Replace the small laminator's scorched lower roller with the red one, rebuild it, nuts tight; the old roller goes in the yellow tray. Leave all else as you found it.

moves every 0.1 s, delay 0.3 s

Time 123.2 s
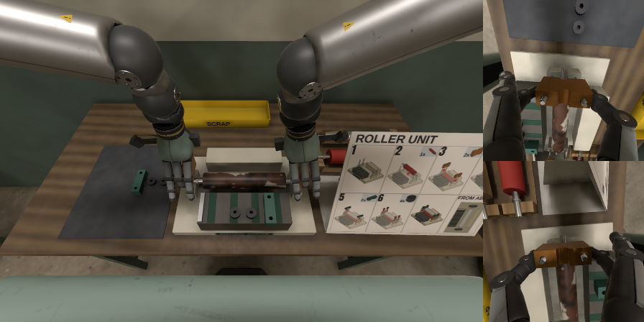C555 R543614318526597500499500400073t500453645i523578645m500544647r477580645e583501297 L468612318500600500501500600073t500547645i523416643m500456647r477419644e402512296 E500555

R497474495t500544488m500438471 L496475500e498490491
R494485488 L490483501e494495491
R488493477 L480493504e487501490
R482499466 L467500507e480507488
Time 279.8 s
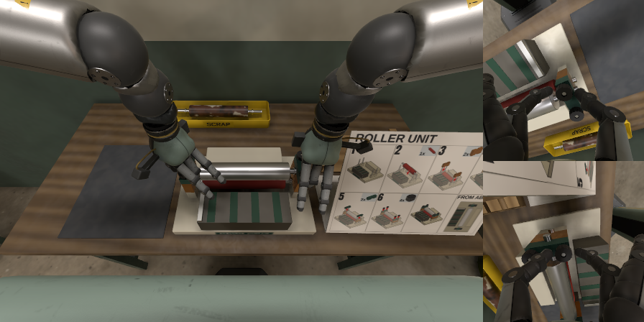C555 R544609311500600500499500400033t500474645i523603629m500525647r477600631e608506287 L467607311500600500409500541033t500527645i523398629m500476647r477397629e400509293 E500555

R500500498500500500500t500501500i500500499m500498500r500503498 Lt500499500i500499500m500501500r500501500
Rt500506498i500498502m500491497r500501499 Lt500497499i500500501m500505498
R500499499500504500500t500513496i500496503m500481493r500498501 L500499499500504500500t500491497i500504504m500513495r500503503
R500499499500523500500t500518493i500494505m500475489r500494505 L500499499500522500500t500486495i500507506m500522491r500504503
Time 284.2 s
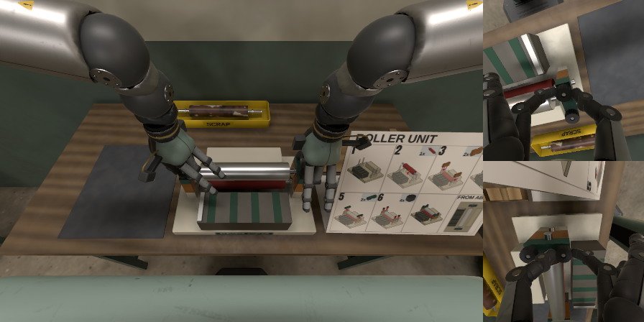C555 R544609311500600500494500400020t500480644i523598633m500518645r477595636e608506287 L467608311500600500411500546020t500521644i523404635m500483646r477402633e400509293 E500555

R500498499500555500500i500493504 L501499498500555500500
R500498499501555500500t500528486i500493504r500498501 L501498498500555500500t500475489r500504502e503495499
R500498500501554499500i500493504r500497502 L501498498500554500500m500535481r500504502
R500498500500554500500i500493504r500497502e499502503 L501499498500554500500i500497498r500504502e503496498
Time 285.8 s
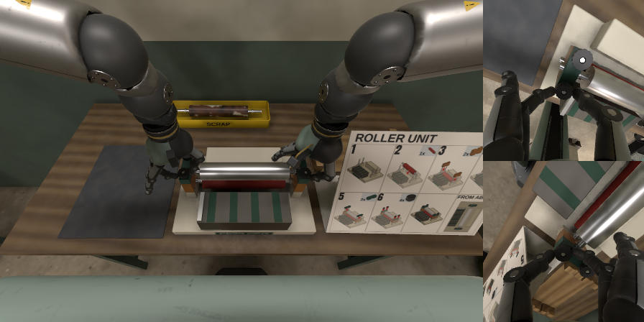C555 R544609311500600500424500565026t500477644i523583643m500521646r477585643e610510289 L467608311500600500590500544026t500523645i523419645m500480646r477415641e402504291 E500555

R500499499500445501500t500498501i500515490m500501501r500506496e498495498 L500499498501446500500i500491493r500493494
R500499498500445500500i500512491m500501501r500511491 L500499498500445500500
R500499498500445500500i500508493 L500499499500445500500i500495496r500497498e500504503
R500500499500447500500i500505496 L500500500500446500500
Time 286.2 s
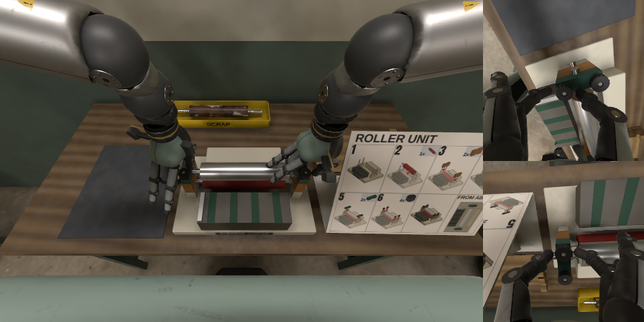C555 R544609311500600500401500488033t500474644i523588640m500525646r477591639e609509289 L467608311500600500529500596037t500529645i523407637m500474646r477402633e402506292 E500555

R500499499500446500500i500503497r500504496e497496499 L500500500500446500500i500490491
R500499499500446500500t500502500i500502498m500498500 L500499499500446500500t500499500i500492493m500501500e499504502
R500499499500446501500t500505500i500501499m500495500 L500499498501446500500t500495500m500505500
R501499499500449501500m500495500e499496497 L500499499501449500500t500492500
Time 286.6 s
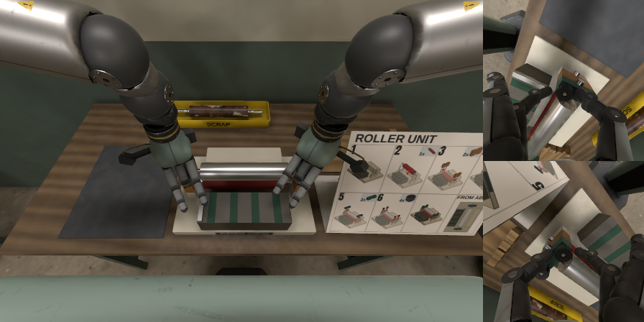C555 R544610311500600500441500419036t500473645i523600631m500526647r477601631e608507288 L467608311500600500449500586037t500528645i523405636m500474646r477398629e401508293 E500555

R501499499501468500500t500505500m500495500 L500500499500469500500t500496500
Rt500505500m500495500 L500499499500489500500t500496500m500504500
R499500499500499500500t500501500m500499500 Lt500496500m500504500
Rt500513495i500498502m500480492r500498502 L500499499500500500500m500504500
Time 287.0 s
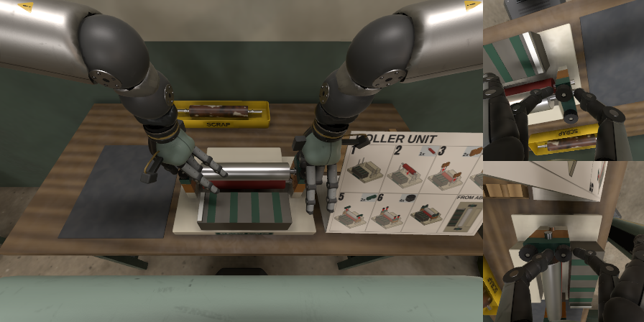C555 R544609311500600500516500401029t500476645i523602629m500522647r477602629e608505287 L467608311500600500403500524030t500525645i523401632m500477646r477397629e400510294 E500555

R500500498500503500500t500524489i500495504m500464481r500496504 L500499499500503500500t500493498i500498498m500512496r500501501
R500499498500520500500t500527486i500494505m500460475r500494505 L500499499500520500500t500479491i500501500m500532484r500504503e502497499
R500499499500539500500t500526487i500494505m500463478r500494505 L500500499500539500500t500468483i500504503m500546470r500506505
R499499499500547500500t500526488i500494505m500464479r500494505 L500499499500547500500t500471485i500505504m500542474r500506505
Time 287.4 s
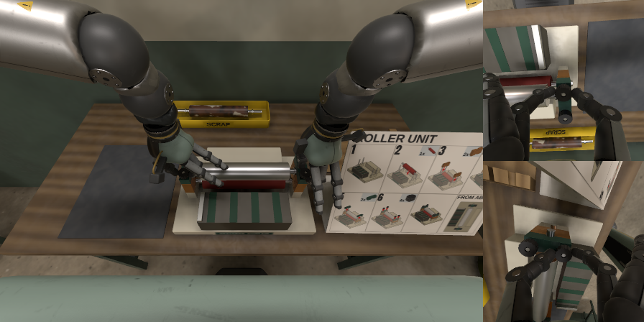C555 R544609311500600500526500404023t500479645i523602629m500519647r477602629e607505287 L467608311500600500401500514024t500522645i523400632m500480647r477397629e400510294 E500555

R499498499500548500500t500525489i500493505m500464480r500494505e500503503 L500499498500548500500i500504503m500540476r500506505e503495499
R500498499500548500500i500493504r500493505 L500499498500548500500t500473487i500503502m500538478r500506505
R500498499500548500500t500524489i500493504r500493505 L501498498500548500500t500474488m500537479r500507505
R499499500500548499500i500493504e499502502 L501498498500548500500t500475488i500501500m500536480r500506504e503496499
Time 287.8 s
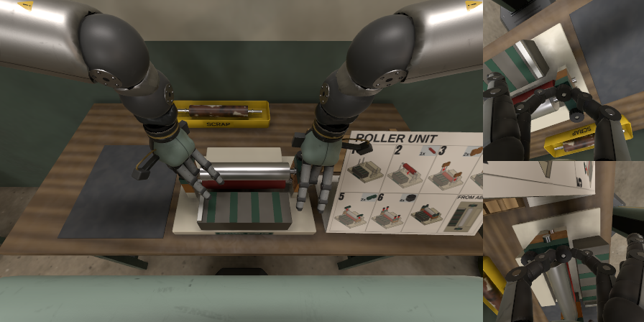C555 R544609311500600500479500402020t500480644i523596635m500517646r477596635e608506288 L467608311500600500419500559020t500520644i523407637m500483646r477402633e400509293 E500555

R500498500500545499500i500494504m500465481r500496503 L501499498500546500500t500476489m500535481
R500498499501529500500i500494503r500498501 L501498498500529500500i500498499r500504502
R500499500501510500500i500494503r500499500 L501498498500510500500m500534481r500504502
Rt500523490i500494503m500466482r500501499 Lm500534482r500504502
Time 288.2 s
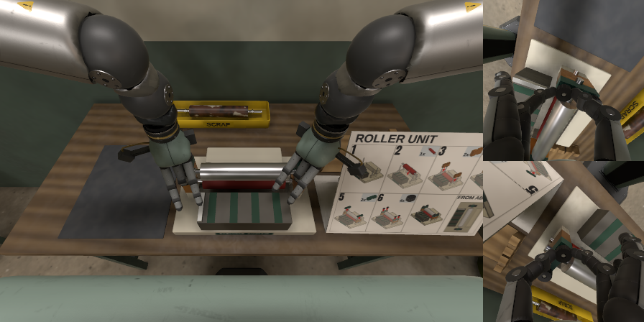C555 R544610311500600499420500440020t500480644i523587640m500518646r477589640e609508288 L467608311500600500477500597020t500520644i523413641m500483646r477410639e401507292 E500555

Lr500505503
R500498500500504500500 L501499498500503500500r500505502
R500498500500522500500 L501499498500521500500r500504502e503496499
R500499500500540500500 L501498497500540500500
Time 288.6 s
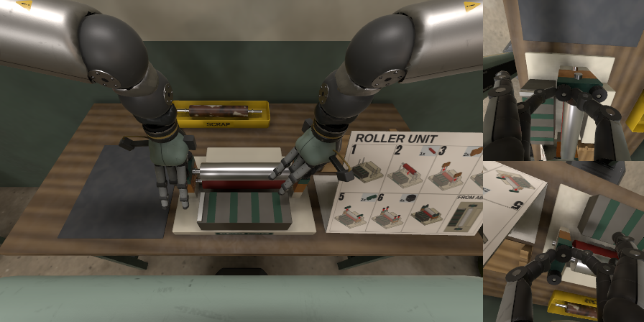C555 R544610311500600500407500463020t500480644i523580644m500518646r477583643e609508289 L467608311500600500503500600020t500520644i523413641m500482646r477415642e401507292 E500555

R500499500501545499500e499502503 L501498497500545500500r500503501
R500498500501541499500 L501499497499541500500
R500498500500534500500t500523490 L501499497500534500500
R501499500500527500500m500467483 L502498496500527500500
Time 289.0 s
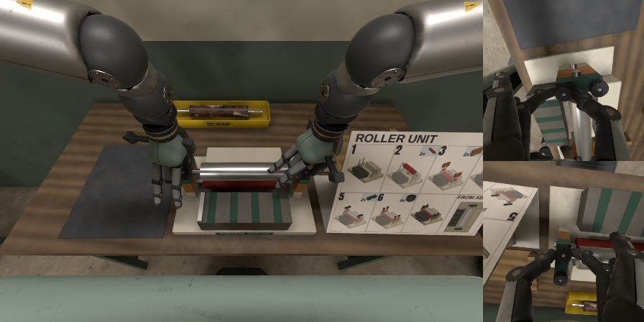C555 R544610311500600499400500492020t500480644i523578645m500518646r477584643e610509289 L467608311500600500533500594020t500520644i523412641m500482646r477420644e401506292 E500555

R501499500501516500500e498499500 L503498495500516500500t500477490m500532483
Lm500531484
hold
L502499495499501500500t500478491m500529485
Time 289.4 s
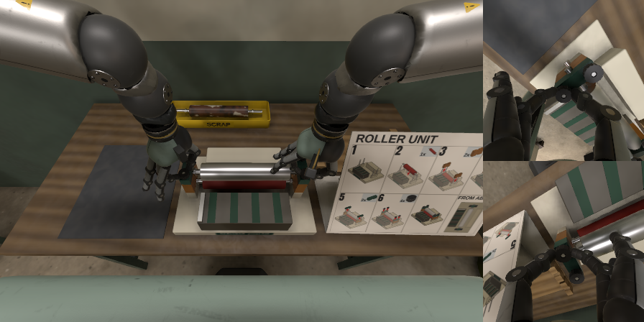C555 R544610311500600499409501542021t500479645i523578645m500518646r477584643e610511289 L467608311500600501575500566019t500520644i523412641m500483646r477423645e402505291 E500555

hold
Lt500479491m500529486
L502499495499503500500m500528486e503497500
L502499495499513500500
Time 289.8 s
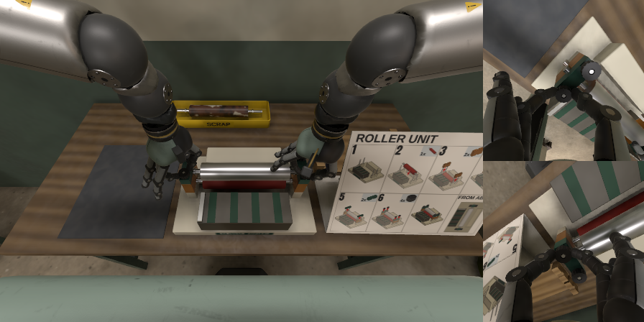C555 R544609310500600499411500546021t500479645i523578645m500518646r477584643e610510289 L467608312500600501578500563020t500520644i523412641m500483646r477423645e402505291 E500555

Rt500523490m500468484 L502499495500523500500
L502499495500526500500
L501499495499523500500
R501499501 L501499497499519500500
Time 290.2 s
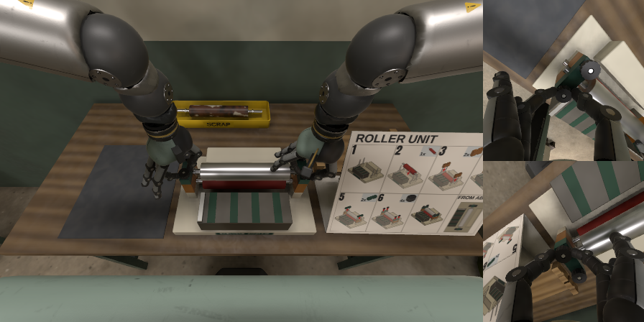C555 R544610311500600499411500546021t500479644i523578645m500518646r477584643e610510289 L467608312500600500582500557020t500521644i523412641m500483646r477423645e402504291 E500555

L500499497500515500500
L500499497500509500500
hold
hold
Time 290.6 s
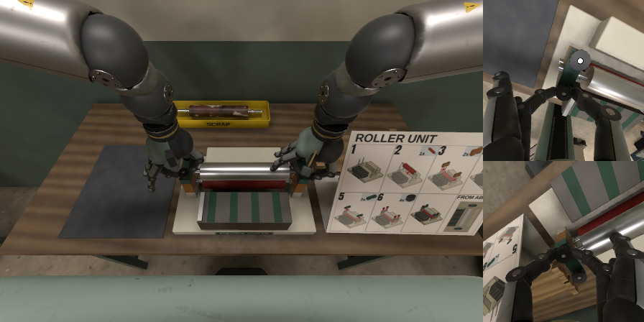C555 R543610311500600500411500546021t500479644i523578645m500518646r477584643e610510289 L467608311500600500596500526020t500520644i523412641m500483646r477423645e402504291 E500555

L500499498500511500500e503496499
L500499498500521500500
L500499498500523500500
L500499498500520500500
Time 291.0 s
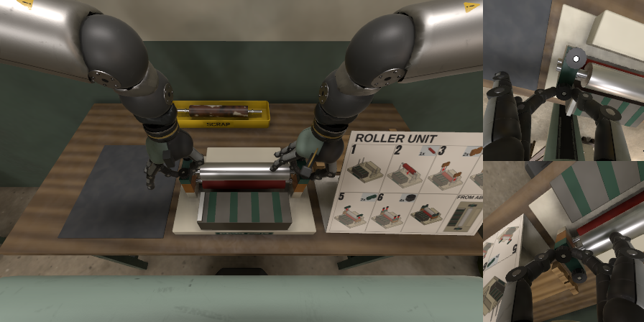C555 R543610311500600499411500546021t500479644i523578645m500518646r477584643e610510289 L467608311500600500598500519020t500521644i523412641m500483646r477423645e402504291 E500555

L500499498500517500500
L500499498500514500500
L500499498500509500500
Lt500478490m500530485
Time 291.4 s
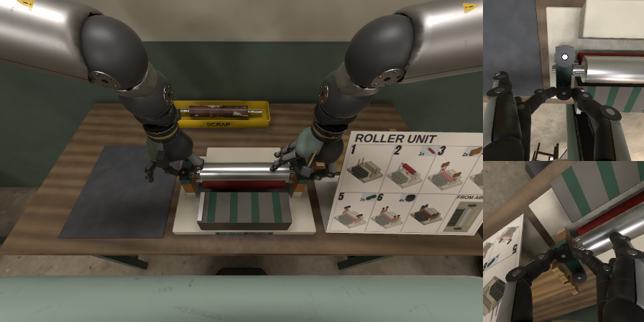C555 R543610311500600499411500546021t500479644i523578645m500518646r477584643e610510290 L467608311500600500600500490020t500521644i523412641m500483646r477423645e403503291 E500555

hold
hold
Lt500489496m500516494
Lt500501500i500499500m500501500
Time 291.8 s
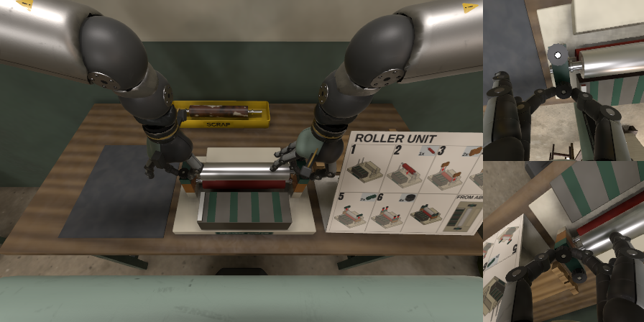C555 R543610311500600500411500546021t500480644i523578645m500518646r477584643e610510290 L467608311500600500597500477020t500520644i523412641m500483646r477423645e403503291 E500555

Lm500499500
Lt500501500
hold
L500499500t500501500i500501501m500500499
Lt500505500i500499500m500496500r500498499
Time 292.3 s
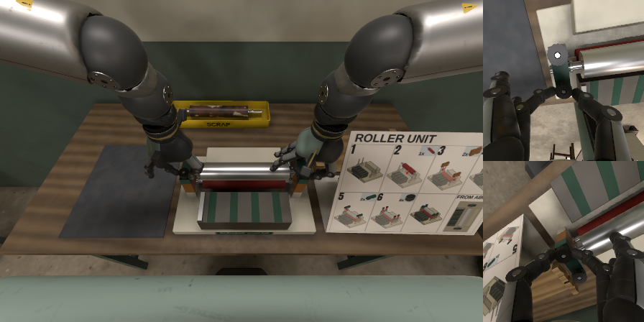C555 R543610311500600500411500546021t500480644i523578645m500518646r477584643e610510290 L467608311500600500597500477024t500522645i523412640m500480647r477423645e403503291 E500555

Lt500506500i500493495m500493500r500488494
Lt500506500i500490492r500483491
Lt500502500i500491493m500496500r500484490
Li500494495m500499500r500487491
Li500495496r500491492
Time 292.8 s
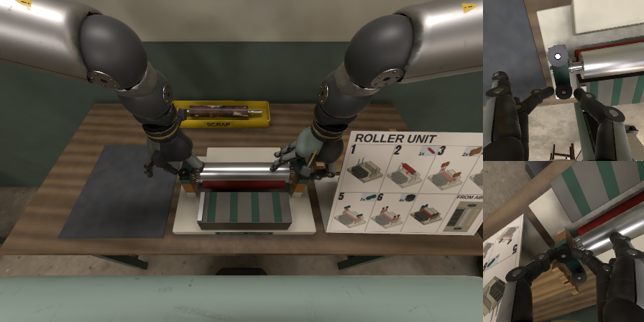C555 R543610311500600499411500546021t500480644i523578645m500518646r477584643e610510290 L467608311500600500597500477033t500527645i523410639m500476646r477416642e403503291 E500555

hold
Lr500497497
L500499499500490500500i500496497r500496496
L500500499500471500500i500496497r500496496e502501501
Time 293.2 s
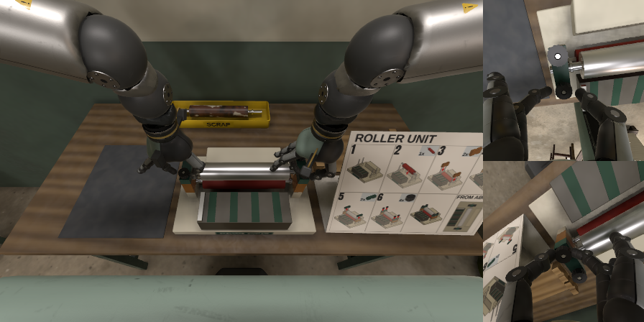C555 R543610311500600499411500546021t500480644i523578645m500518646r477584643e610510290 L467608311500600500597500477037t500528645i523405636m500474646r477400632e403503291 E500555

L500500499500458500500t500497500i500494494m500503500
L501500499500454500500t500493500m500506500
L501500499500464500500m500504500
L500499500500482500500m500504500
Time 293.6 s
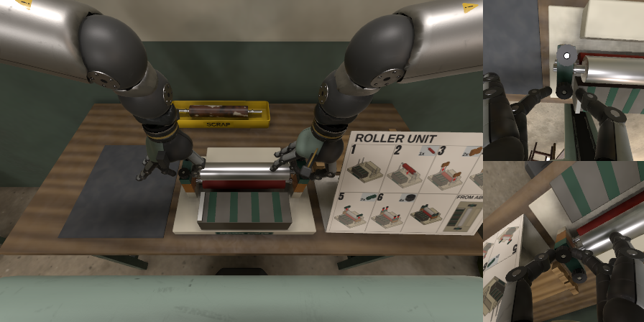C555 R543610311500600499411500546021t500480644i523578645m500518646r477584643e610510290 L467608311500600500600500505037t500528645i523402633m500474646r477401633e403503291 E500555

Lt500501500m500504500
Lt500501500m500504500
Lt500499500m500501500
L500500499500506500500t500488496i500498498m500514494r500497498
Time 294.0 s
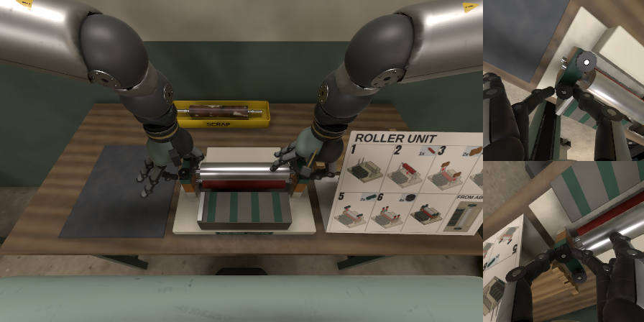C555 R543610311500600499411500546021t500480644i523578645m500518646r477584643e610510290 L467608311500600500589500545027t500523645i523402633m500479646r477402633e402505292 E500555

L500500499500516500500t500481493i500501501m500523489r500501501e503496499
L500500499500521500500i500504503m500523490r500505503
L500499500500521500500t500483494i500505504m500523490r500507506
L500499499500518500500t500482493i500505504m500525489r500506505
L500499499500515500500t500479491i500506504m500529486r500507504
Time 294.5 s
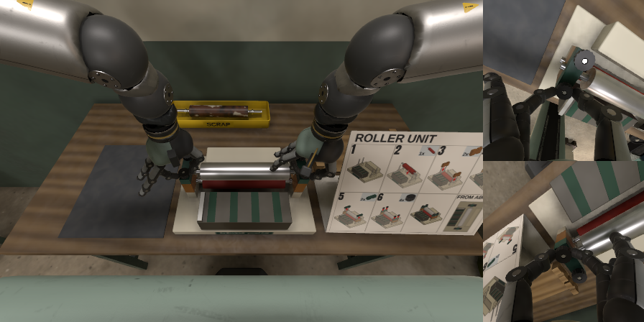C555 R543610311500600499411500546021t500479644i523578645m500518646r477584643e610510290 L467608311500600500594500535022t500522644i523403634m500482645r477401632e402504291 E500555

L500499499500510500500t500476490i500504502m500532483
Lt500474488i500502502m500536480r500503502
Lt500472486i500504502m500538477
Lt500471485i500506503m500540475
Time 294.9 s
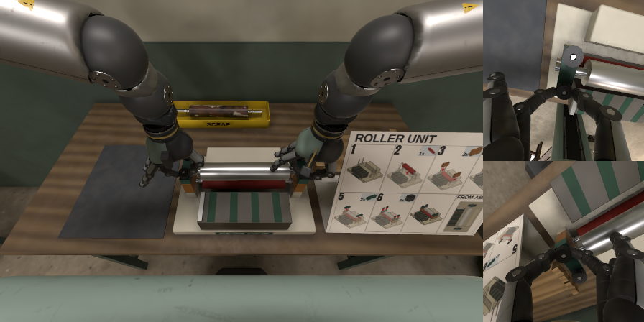C555 R543610311500600499411500546021t500480644i523578645m500518646r477584643e610510290 L467608311500600500600500509020t500521644i523409638m500483645r477408638e403504291 E500555

Li500505503m500539476
L500499499500507500500t500472486i500505503m500538477
L500499499500516500500i500505502
L500499499500520500500i500503501
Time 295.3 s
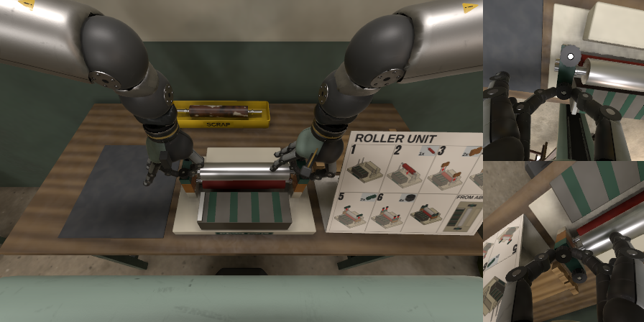C555 R543610311500600499411500546021t500480644i523578645m500518646r477584643e610510290 L467608311500600500600500506019t500520644i523414641m500483645r477414642e402504291 E500555

L500499499500520500500
L500499499500517500500i500502501e503496498
L500499499500514500500
L500499500501511500500
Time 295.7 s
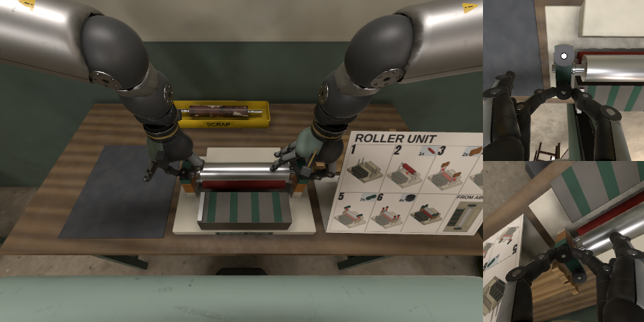C555 R543610311500600499411500546021t500480644i523578645m500518646r477584643e610510290 L467608311500600500599500488019t500520644i523420644m500483645r477414642e403503291 E500555

hold
Lt500474487m500537478
Rt500522491m500469485
Lt500475488m500536479
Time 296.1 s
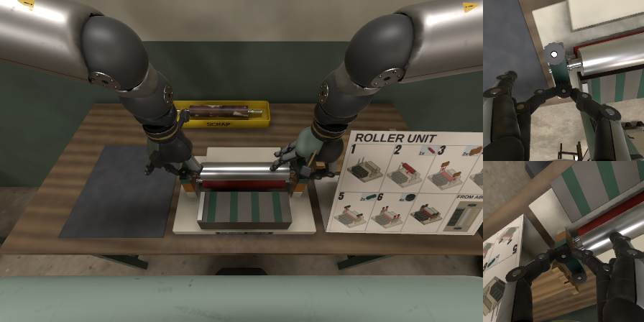C555 R543610311500600500411500546021t500480644i523578645m500518646r477584643e610510290 L467608311500600500595500468018t500519644i523422645m500484645r477414642e403502291 E500555

Rt500511496m500483494r500502499 Lt500487495m500520492r500499499
Rt500500499m500499500r500501500 L501498503t500499500m500501500r500499500
R501498501t500499500m500501500 Lt500501500m500499500
Lr500499499
Rt500500499r500499500 Lt500500499
Rt500499500i500502499m500500499r500501500 Lt500500499i500498499m500500499
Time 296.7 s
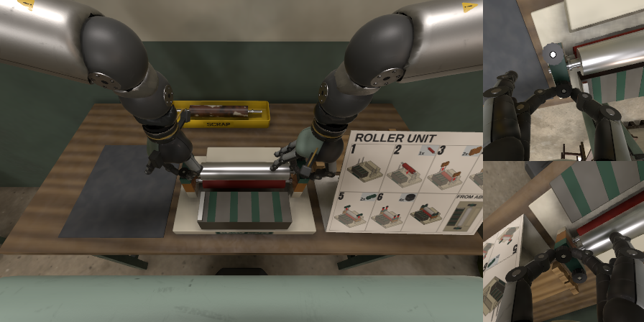C555 R543610311500600500412500547022t500479645i523578645m500518647r477585643e610510290 L467608311500600500594500467019t500520644i523422645m500483645r477415643e403502291 E500555

Rt500496500i500506497m500505500r500503498 Lt500504500i500497499m500496500
Rt500494500i500513493m500507499r500511493 Lt500505500i500487493m500494500r500491494
Rt500495500i500514492m500506500r500511492 Lt500506501i500484490m500493501r500487491
Rt500498500i500513491m500502500r500510493 L500499498500500500500t500504501i500483489m500496501
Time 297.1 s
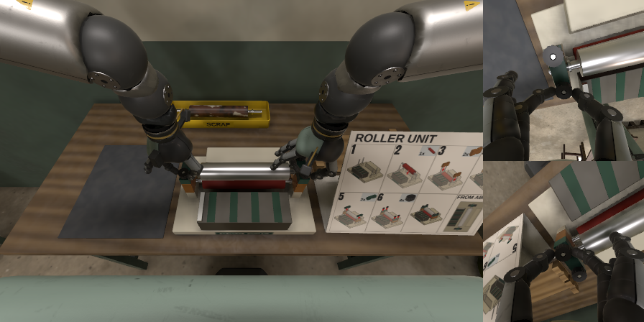C555 R544609311500600500412500547027t500477645i523578645m500521647r477584643e610510289 L467608311500600500594500467024t500522644i523422645m500480646r477414642e403502290 E500555

Ri500512492r500505496 L500499498t500502501i500488491r500492493
Ri500509493r500505496 Li500491493r500495495
Ri500507495
Rr500504497 L500499499
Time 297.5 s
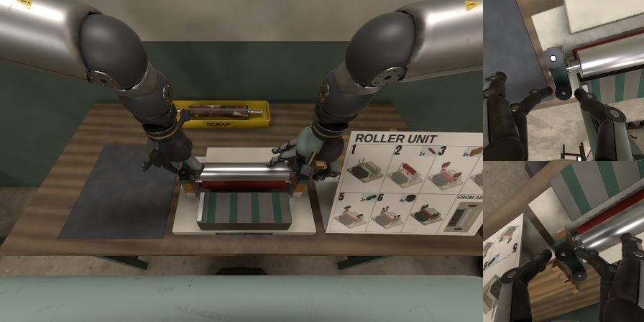C555 R544609311500600500412500547037t500472645i523592637m500527646r477594637e610510289 L467608311500600500594500467036t500527645i523407637m500474646r477403634e403502290 E500555

R500492499r500504497 L500492499i500497497
R500481499i500503497r500504496 L500481499r500496496
R498470495500499500500t500496500m500504500r500504496 L500471496t500503500i500498498m500497500
R494462490500496500500t500493500m500508500 L500463491t500507500i500496497m500493500
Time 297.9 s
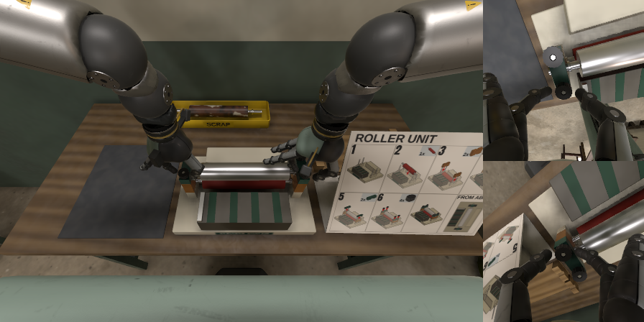C555 R544609311500600500412500547037t500472645i523600632m500526646r477597634e610510289 L467608311500600500594500467037t500528645i523399631m500474646r477403634e403502290 E500555

R490458486500494500500t500490500i500503497m500511500r500502498 L500458487t500510500m500490500
R488457484500493500500t500488500m500512500e493477483 L501456484t500512500i500498498m500488500r500496497e496482474
R489461485500493499500t500487500m500512500e491475482 L500460485t500513500m500488500e497483476
R491469488499495500500t500487500m500512500e491477482 L500469488t500513500m500488500e498488482
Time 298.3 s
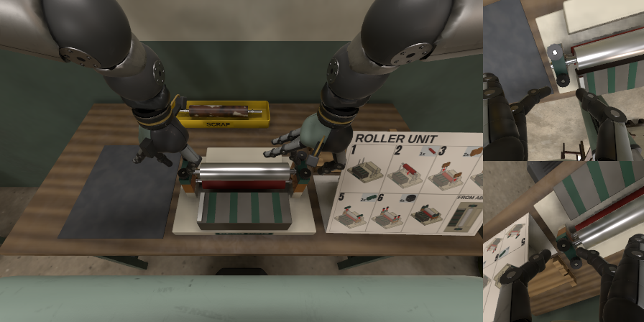C555 R542598309500600500411500545042t500470645i523600632m500529646r477599633e610504284 L467596309500600501594500467041t500530645i523399631m500471647r477403634e401497283 E500555

R494480492499497500500t500487500m500512500r500503498e494484486 L501480493t500513500m500488500r500496496
R498492497t500489500m500510500e497493493 Lt500511500m500489500
Rt500492500r500504497 Lr500496497
Rr500504496 L500500499
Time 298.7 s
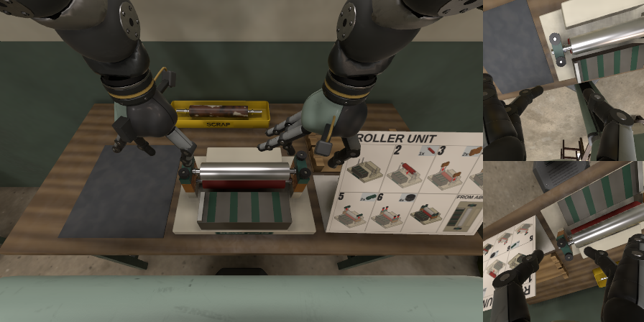C555 R538581304500600500407500536069t500457645i523600632m500543647r477597634e608494277 L467580304500600501594500467068t500543645i523397629m500458647r477401632e399491274 E500555

hold
Rr500503497 Lr500499499
Rr500503498
hold
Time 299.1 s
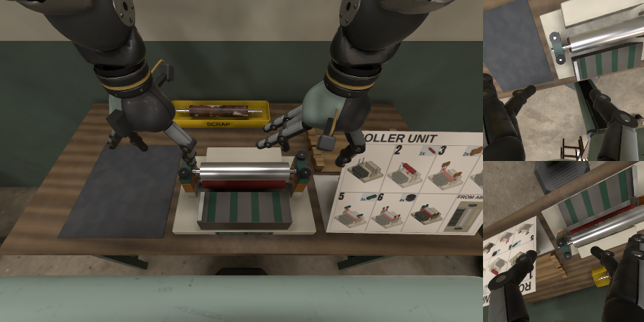C555 R537579303500600500406500535088t500447645i523600632m500552647r477600631e607492274 L467577303500600500594500467088t500553645i523397629m500447647r477399630e399490272 E500555

Rr500503497
hold
Rr500501499
hold
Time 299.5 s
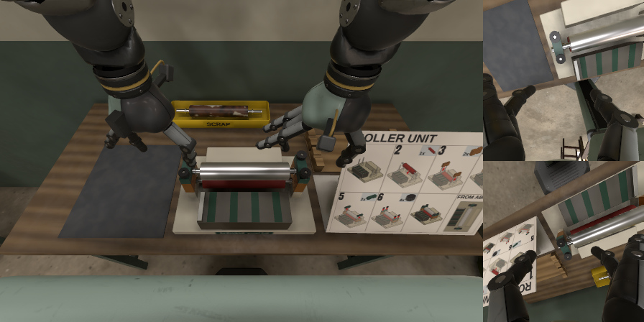C555 R537579303500600500406500535089t500446645i523600632m500552647r477601631e607492274 L467577303500600500594500467089t500554645i523397629m500447647r477398629e399490272 E500555

hold
hold
hold
hold
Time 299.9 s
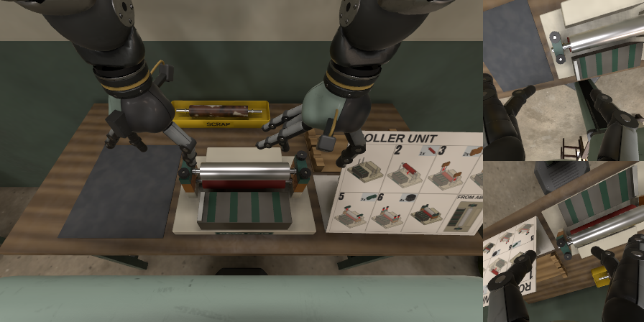C555 R537579303500600500406500535089t500446645i523600632m500552647r477603629e607492274 L467577303500600500594500467089t500554645i523397629m500447647r477398629e399490272 E500555

hold
hold
hold
hold
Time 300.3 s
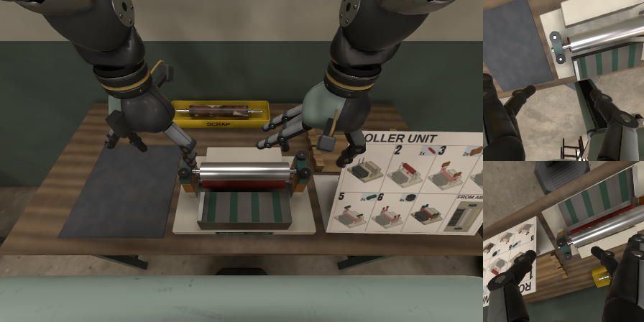C555 R537579303500600500406500535089t500446645i523600632m500552647r477603629e607492274 L467577303500600500594500467089t500554645i523397629m500447647r477398629e399490272 E500555

done
